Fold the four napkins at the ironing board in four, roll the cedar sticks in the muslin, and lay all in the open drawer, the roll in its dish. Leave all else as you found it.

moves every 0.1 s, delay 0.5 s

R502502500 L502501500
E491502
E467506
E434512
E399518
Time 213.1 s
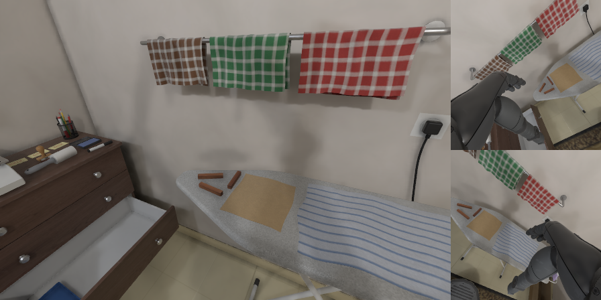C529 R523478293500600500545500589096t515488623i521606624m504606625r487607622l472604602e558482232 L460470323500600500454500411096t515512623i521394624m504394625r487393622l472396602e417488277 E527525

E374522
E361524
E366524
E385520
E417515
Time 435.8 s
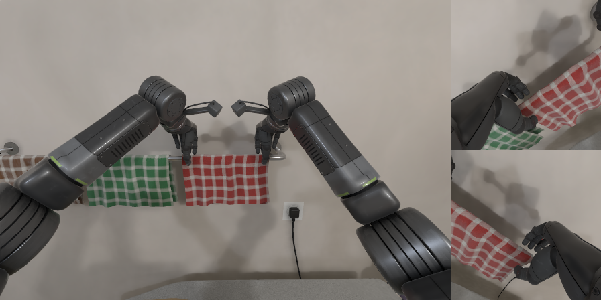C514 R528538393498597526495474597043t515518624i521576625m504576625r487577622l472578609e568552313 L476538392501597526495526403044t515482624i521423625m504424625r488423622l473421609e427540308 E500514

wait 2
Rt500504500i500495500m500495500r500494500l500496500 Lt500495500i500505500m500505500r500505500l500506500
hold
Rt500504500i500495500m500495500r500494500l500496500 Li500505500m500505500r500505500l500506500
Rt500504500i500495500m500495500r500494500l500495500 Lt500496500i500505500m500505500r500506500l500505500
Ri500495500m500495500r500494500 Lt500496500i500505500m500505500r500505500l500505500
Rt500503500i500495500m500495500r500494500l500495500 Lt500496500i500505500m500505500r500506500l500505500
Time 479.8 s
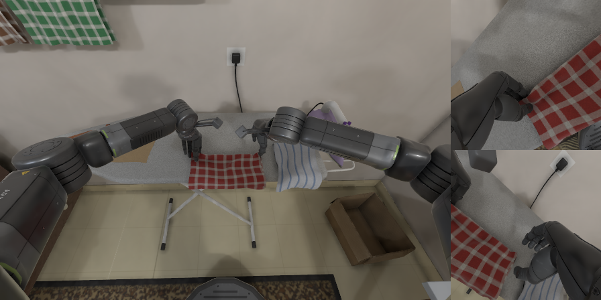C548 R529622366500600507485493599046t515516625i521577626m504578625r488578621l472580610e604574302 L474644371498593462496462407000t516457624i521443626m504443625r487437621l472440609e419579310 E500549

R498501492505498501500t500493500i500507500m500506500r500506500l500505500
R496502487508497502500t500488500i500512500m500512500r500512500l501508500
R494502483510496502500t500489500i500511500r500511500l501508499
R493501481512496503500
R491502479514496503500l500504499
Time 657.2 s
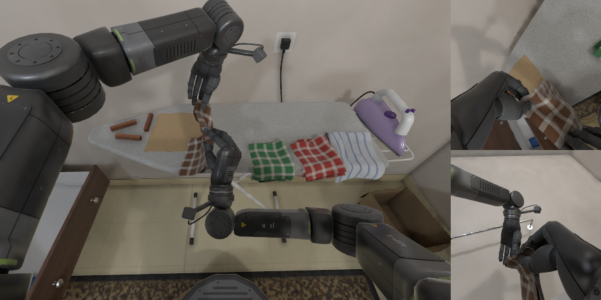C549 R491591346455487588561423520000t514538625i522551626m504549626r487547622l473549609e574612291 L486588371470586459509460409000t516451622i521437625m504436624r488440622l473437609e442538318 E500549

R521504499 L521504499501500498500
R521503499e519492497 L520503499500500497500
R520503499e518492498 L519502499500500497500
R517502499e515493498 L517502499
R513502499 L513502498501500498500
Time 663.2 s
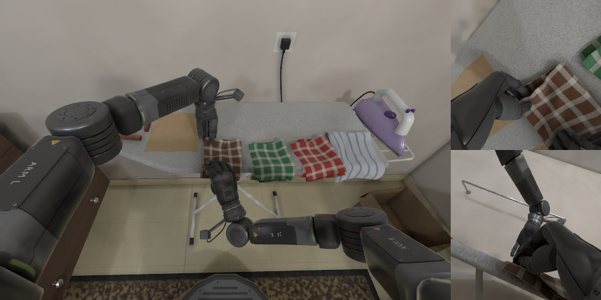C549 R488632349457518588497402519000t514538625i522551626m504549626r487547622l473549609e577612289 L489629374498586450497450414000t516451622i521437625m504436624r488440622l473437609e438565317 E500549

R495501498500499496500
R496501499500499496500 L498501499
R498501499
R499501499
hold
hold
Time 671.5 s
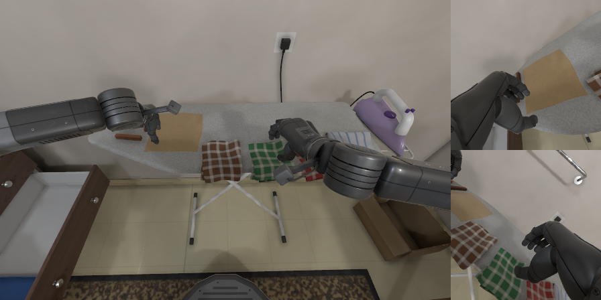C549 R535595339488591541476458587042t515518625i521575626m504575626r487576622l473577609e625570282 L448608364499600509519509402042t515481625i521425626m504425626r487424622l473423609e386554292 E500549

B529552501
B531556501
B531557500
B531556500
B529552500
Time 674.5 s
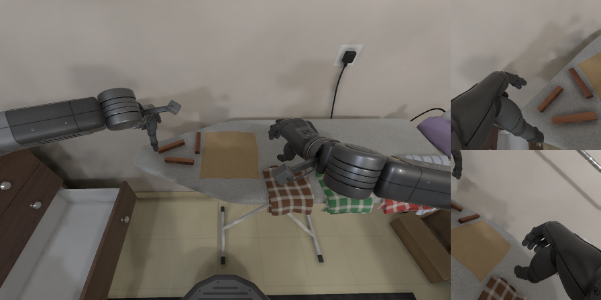C549 R535595340488590541476457587042t515518625i521575626m504575626r487576622l473577609e625570282 L447608364499600509519509402096t515511623i523396625m506395626r490460570l478462565e386554292 E500549

Ll500499499
hold
Ll500499499
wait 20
L503503500500498500500
L507506501499496500500
L511510503498494500500
L513512505498492499500
L515515505498490499500
L514517504497489499500
L512518503497489499500
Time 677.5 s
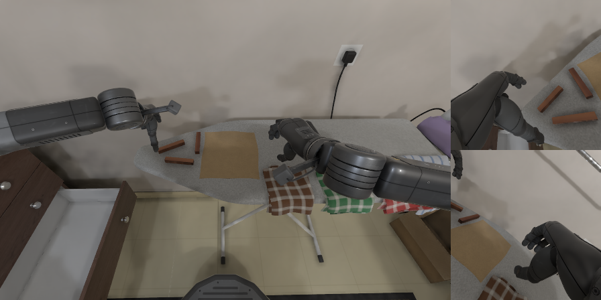C549 R535595340488590541476457587042t515518625i521575626m504575626r487576622l473577609e625570282 L448608364499600509520509402096t515512623i523394624m506394626r490460566l478461560e386554293 E500549

L509518503497489499500
L505519501498490500500
L502520500498492500500
L500520499e507505504
L500518500
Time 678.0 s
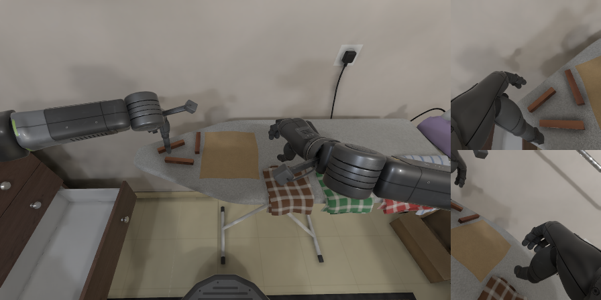C549 R535595339488591541476457587042t515518625i521575626m504575626r487576622l473577609e625570282 L454614366499600504534504406096t515512623i523394624m506394626r490460566l478461560e394558300 E500549

L500514499
L500511499
hold
L499503499
hold
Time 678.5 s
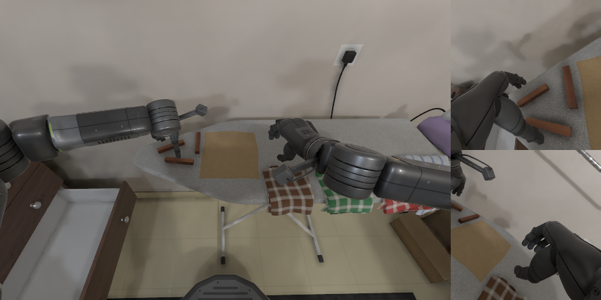C549 R535595339488591541476457587042t515518625i521575626m504575626r487576622l473577609e624570282 L457624367500600500548500412096t515512623i523394624m506394626r490460566l478461560e401563305 E500549

hold
hold
hold
L499500500
hold
hold
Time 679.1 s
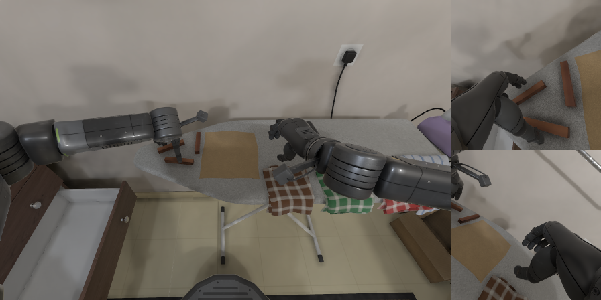C549 R535595339488590541476457587042t515518625i521575626m504575626r487576622l473577609e624570282 L457628367500600500547500412096t515512623i523394624m506394626r490460566l478461560e401565305 E500549

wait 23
L500502499
L500503499
L500505499
L500506499
L500507498500499500500
L500507498
L500507498
L500507499
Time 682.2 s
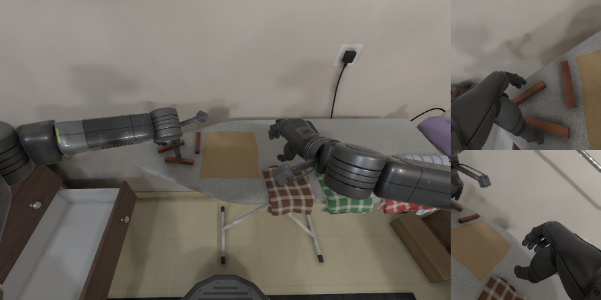C549 R535595339488590541476457587042t515518625i521575626m504575626r487576622l473577609e624570282 L457629367500600500547500412096t515512623i523394624m506394626r490460566l478461560e402565305 E500549

L500506499
L499506499
hold
hold
hold
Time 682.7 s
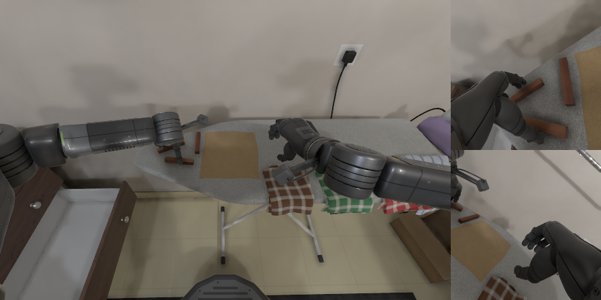C549 R535595339488590541476457587042t515518625i521575626m504575626r487576622l473577609e624570282 L457632367500600500548500412096t515512623i523394624m506394626r490460566l478461560e402566305 E500549

Lt500498501i500501501
Lt500490502i500509502m500505500
Li500509501
Lt500493501
Lt500497500i500503500m500504500
Lt500498500i500505500m500504500
Lt500497500i500505500m500504500
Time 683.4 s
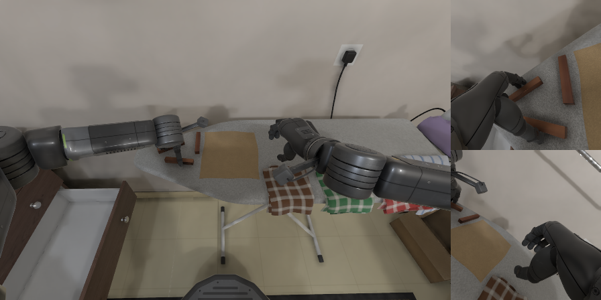C549 R535595339488590541476457587042t515518625i521575626m504575626r487576622l473577609e624570282 L457634367500600500548500412096t515512623i523394624m506394626r490460566l478461560e402567305 E500549

Lt500497500i500504500m500504500
Li500505500m500505500
Lt500497500i500505500
Lm500505500
Lt500497500i500505500m500505500
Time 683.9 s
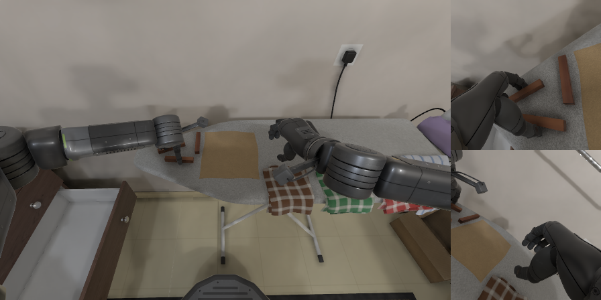C549 R535595339488590541476457587042t515518625i521575626m504575626r487576622l473577609e624570282 L457634367500600500548500412084t515502625i523405626m506401626r490460566l478461560e402567305 E500549

Li500505500m500505500
Lt500497500i500505500m500505500
Li500505500m500505500
Lt500497500i500505500m500505500
Li500505500m500505500
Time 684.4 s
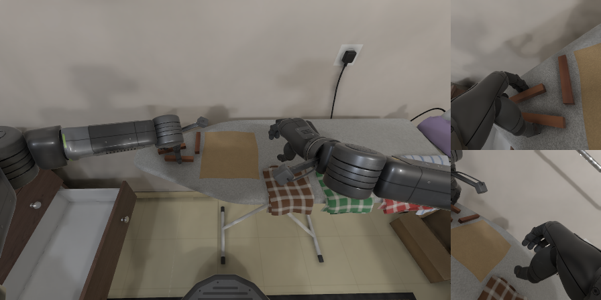C549 R535595339488590541476457587042t515518625i521575626m504575626r487576622l473577609e624570282 L457634367500600500548500412073t515497625i523413625m506407626r490460566l478461560e402567305 E500549

Lt500497500i500505500m500505500
Lt500497500i500505500m500505500
Lt500497500i500505500m500505500
Lt500497500i500505500m500505500
Lt500496500i500505500m500506500
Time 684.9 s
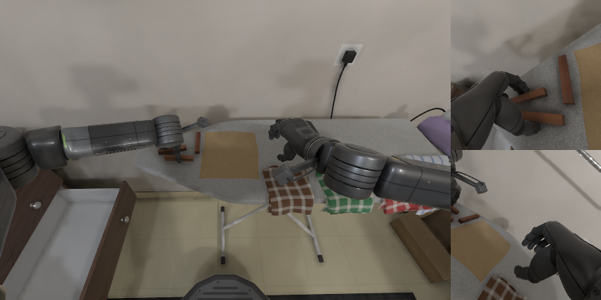C549 R535595339488590541476457587042t515518625i521575626m504575626r487576622l473577609e624570282 L457634367500600500548500412062t515494625i523420625m506415626r490460566l478461560e402567305 E500549

Lt500496500i500505500m500505500
Lt500495500i500505500m500506500
Lt500495500i500505500m500506500
Lt500494500i500505500m500506500
Lt500494500i500505500m500506500
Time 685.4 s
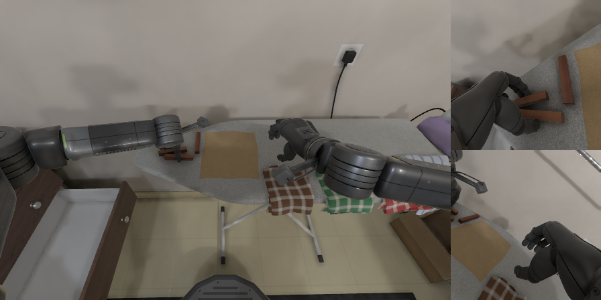C549 R535595339488590541476457587042t515518625i521575626m504575626r487576622l473577609e624570282 L457634367500600500548500412050t515490625i523428625m506423626r490460566l478461560e402567305 E500549

Lt500493500i500505500m500506500
Lt500499500i500505500m500501500
L500501499t500496499i500501499m500502499
Lt500491498i500503499m500504498r500500499l501500499
Lt501486497i499504498m500506497r500500497l501500497
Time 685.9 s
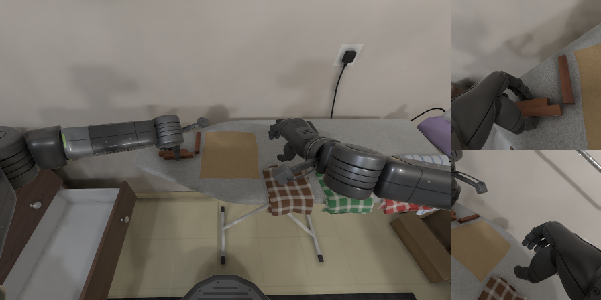C549 R535595339488590541476457587042t515518625i521575626m504575626r487576622l473577609e624570282 L457634367500600500548500412036t515484625i523435626m506431626r490460566l478461560e402567305 E500549

Lt501486497i499506498
Lt501486498i499507498m500507498r500500497
Lt500487498r500500497l501500498
Lr500500497l501500498
Lr500500497l500500498
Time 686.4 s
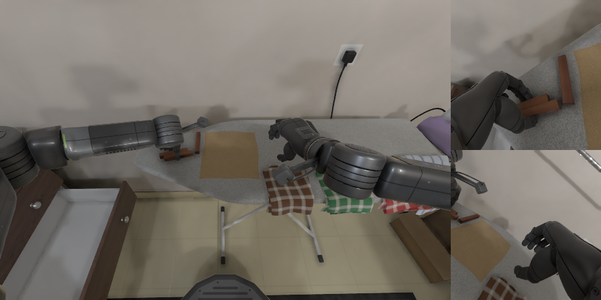C549 R535595339488590541476457587042t515518625i521575626m504575626r487576622l473577609e624570282 L457634367500600500548500412030t515481624i524438626m506434626r490460566l479461559e402568305 E500549

Lr500500497l500500498
Ll500500498
Lr500499497l500499498
Ll500499498
Ll500499498
Lt501487498r499499499
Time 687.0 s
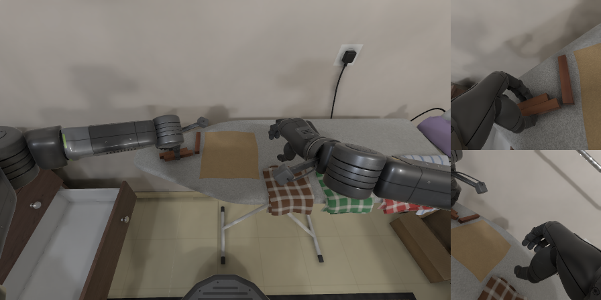C549 R535595339488590541476457587042t515518625i521575626m504575626r487576622l473577609e624570282 L457634367500600500548500412029t515480624i524438625m506435626r490460560l479460555e402568305 E500549

Lr499499499l500499499
Lr500499499
Lr500498499
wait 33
R504501499 L500496499
R508501499 L500491499
R514501499 L500485500501500499500
R517500498 L500482499e496487500
R519501498 L501483499500501500500
R519501499 L503487499500502500500
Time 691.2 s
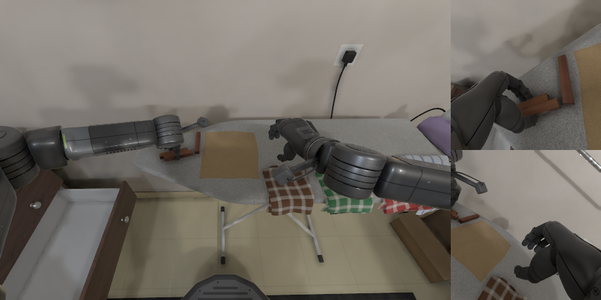C549 R535595339488590541476457587042t515518625i521575626m504575626r487576622l473577609e624570282 L457634367500600500548500412029t516480625i524439625m506435626r490457556l478458551e402568305 E500549

R519501500 L509491499500503500500
R519500500 L515493499500504500500
R518501499 L521494499500504500500
R517501499 L524494498500504500500
R515501499 L528495498500504500500
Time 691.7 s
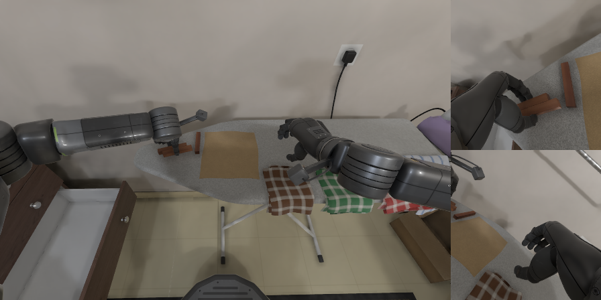C549 R542595339488590541476457587042t515518625i521575626m504575626r487576622l473577609e630567274 L457627367500600501548500412029t516480625i524439625m506435626r490457556l478458551e401564305 E500549

R514500499 L530496498500504500500e520496511
R512501499 L529497499500504500500e521496511
R509501499 L528498499501504500500e521497510
R506501499 L527500498500504500500e519499508
R505500499 L525501498500504500500e518500507
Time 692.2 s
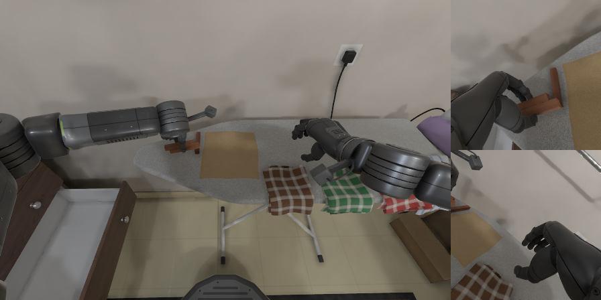C549 R551595340488590541476457587042t515518625i521575626m504575626r487576622l473577609e635563264 L465623366500600500542500409029t516480625i524439625m506435626r490457556l478458551e405563307 E500549

R503501499 L524502499500504500500e519500507
R502501499 L525504498500504500500e518501506
R502500499 L526504498500504499500e520501506
R503501499 L526506498500505499500i499507498e520502505
R502501499 L525507499501505500500
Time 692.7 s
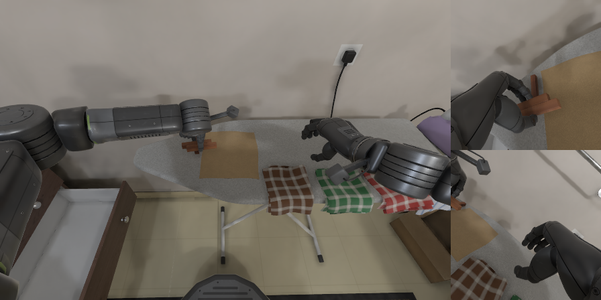C549 R557595340488590541476457587042t515518625i521575626m504575626r487576622l473577609e637560257 L480621366500600501536500407029t516480625i524439625m506435626r490457556l478458551e415562313 E500549

R501501499 L523508499501504500500
L520509499500504500500m500506498
R500501499 L516510498500504500500
L511512499
L507514499500502499500
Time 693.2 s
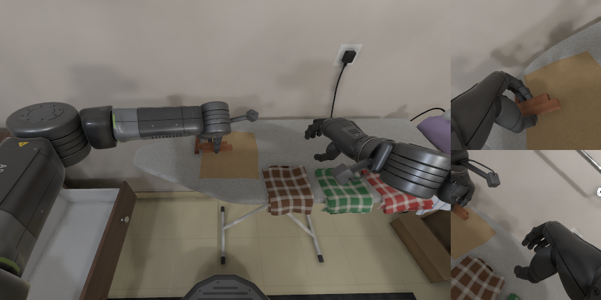C549 R559595340488590541476457587042t515518625i521575626m504575626r487576622l473577609e637559255 L493623366500600500528500404029t516480625i524439625m506435626r490457556l478458551e425564316 E500549

L503513500
L501512499
hold
hold
R499500499
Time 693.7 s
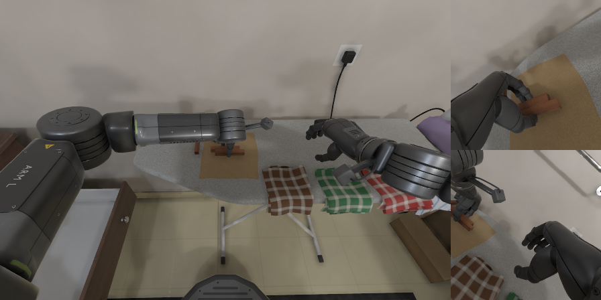C549 R560596340488590541476457587042t515518625i521575626m504575626r487576622l473577609e637559255 L503627366500600500522500402029t516480625i524439625m507435626r490457556l478458551e433567317 E500549

L499501499
L499501499
hold
hold
R498501499
hold
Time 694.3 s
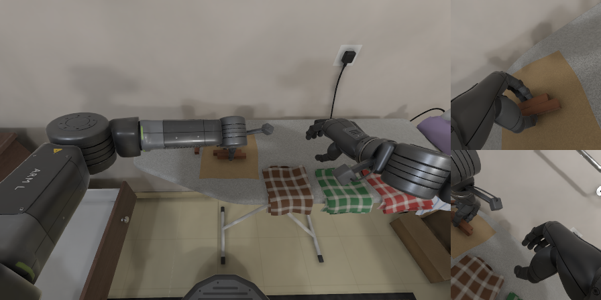C549 R560596340488590541476457587042t515518625i521575626m504575626r487576622l473577609e637559255 L504632366501600500521500402029t516480625i524439625m507435626r490457556l478458551e434570316 E500549

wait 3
L499501499
L499502499
L499503499
L499504499
L499504499
L499504499500500501500
L499504499
L499503499
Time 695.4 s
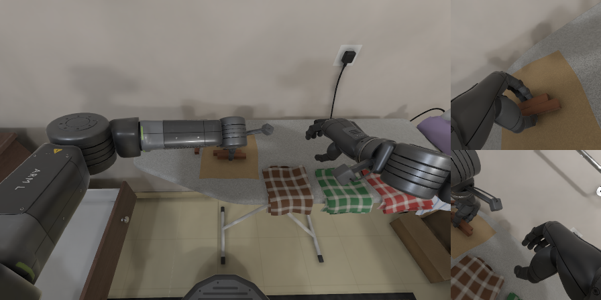C549 R560596340488590541476457587042t515518625i521575626m504575626r487576622l473577609e637559255 L504632366501600500521500402029t516480625i524439625m507435626r490457556l478458551e434570316 E500549

hold
hold
hold
hold
hold
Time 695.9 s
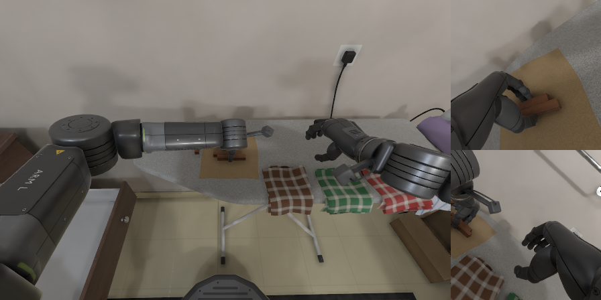C549 R560596340488590541476457587042t515518625i521575626m504575626r487576622l473577609e637559255 L504634366500600500521500402029t516480625i524439625m507435626r490457556l478458551e435571316 E500549

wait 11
Lt501489498i499505498m499505498
Lt500496499i500502499m500502499
Lt500501500i500499500m500499500
Lt500501500i500499500
Lt500501500i500498500m500498500
Lt500502500i500497500m500497500
Lt500505500i500494500m500494500r500501501l500500501
Lt500506500i500487500m500491500r500502504l501502503
Lt500502500i500489500l501502505
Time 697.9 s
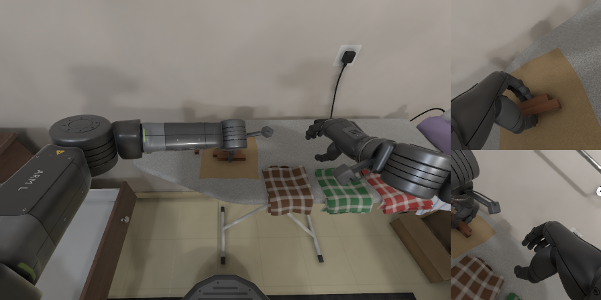C549 R560596340488590541476457587042t515518625i521575626m504575626r487576622l473577609e637559255 L504634366500600500521500402032t516482625i524438625m506434626r490457556l478458551e435571316 E500549

Lt500498500r500501507l500501503
Lt500496500r500501505l500500502
Lr500501504l500500502
Lt499498500r500500502
Lr500500502l500500502
Ll500500502
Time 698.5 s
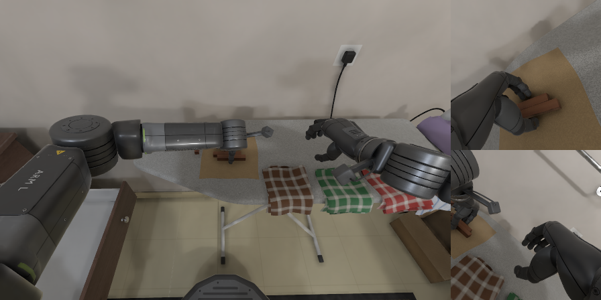C549 R560596340488590541476457587042t515518625i521575626m504575626r487576622l473577609e637559255 L504634366500600500521500402047t516487625i524426625m507425626r490459559l479460554e435571316 E500549

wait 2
L499498499l501500501
L499495499
L499491500
L499489499l500501501
L499488499
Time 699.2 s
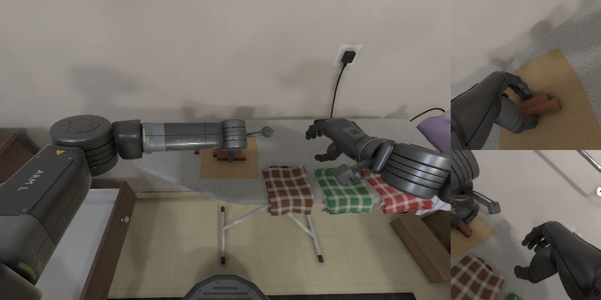C549 R560596340488590541476457587042t515518625i521575626m504575626r487576622l473577609e637559255 L504634366500600500521500402044t515483625i524424625m507424626r490460566l478460558e435571316 E500549

L499489499
L499490500500499499500
L500493499
L500497499
hold
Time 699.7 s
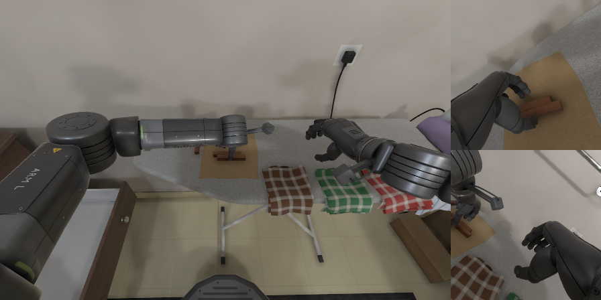C549 R560596340488590541476457587042t515518625i521575626m504575626r487576622l473577609e637559255 L504630365500600500521500402044t515483625i524424625m507424626r490460566l479461560e434569316 E500549

hold
L497499500501503500500t500497500i500503500m500503500
L495498501501507500500t500494500i500505500m500506500
L491497502500510500500
L490496503500513500500t500499500i500501500m500501500
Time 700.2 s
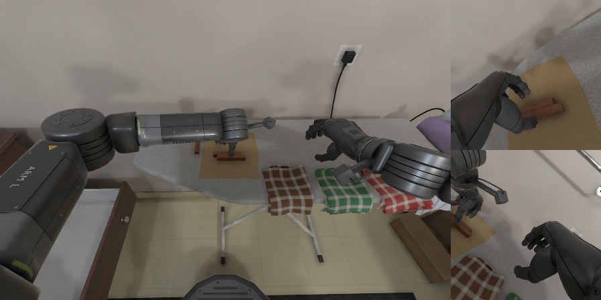C549 R560596340488590541476457587042t515518625i521575626m504575626r487576622l473577609e637559255 L504626366500600500522500402044t515483625i524424625m507424626r490460566l479461560e434568317 E500549

L489494504500516500500t500494499i499503500m500503499r500500499l500499499
L488494504500517500500t500498500i500502500m500501500r500500501e477489496
L487494504500518500500t500496499m500503499r499500500e478488496
L488496504500518500500t500501500m500499500r500500501
L488496505500518500500m500499500l500501501
L488496505500518500500
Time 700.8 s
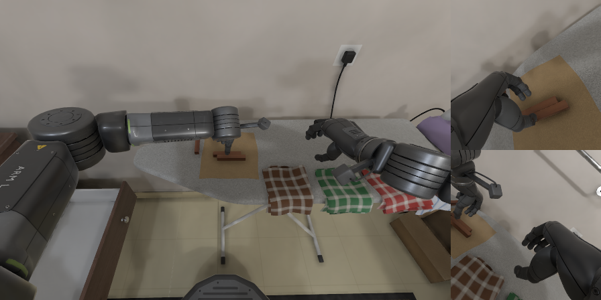C549 R560596340488590541476457587042t515518625i521575626m504575626r487576622l473577609e637559255 L502625367500600500509500400035t515478625i524428625m506429626r490460566l479461560e429566316 E500549

L488496505500518500500
L488497504500518500500
L487498504500518500500
L488499504500518499500
L488499505500519499500e490493496
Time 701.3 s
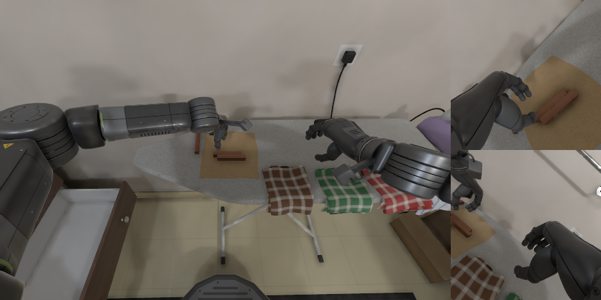C549 R560596340488590541476457587042t515518625i521575626m504575626r487576622l473577609e637559255 L496622369500600500478500402031t515475624i524430625m506430625r490460566l478461559e418562314 E500549

L488500505500519500500
L488500505500518500500
L488502505500518500500
L487501506500518500500
L486502506500518500500
